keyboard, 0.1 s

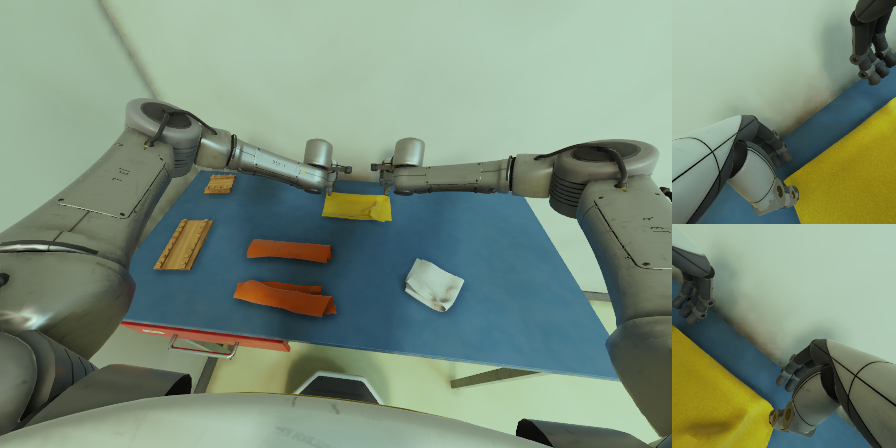R 179 544 627, 1 100 0, 2 0 100, 33, tips 15 26 135, 25 75 136, 7 76 135, -12 76 131. L -18 561 644, 0 100 -1, -14 -1 -99, 34, tips 14 -25 134, 25 -76 135, 6 -76 135, -12 -76 132. Base. Head 6 50. Camera 736, 0 77 64, 100 0 0

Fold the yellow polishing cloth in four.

R> r4 s2 q4 L> s7 e2
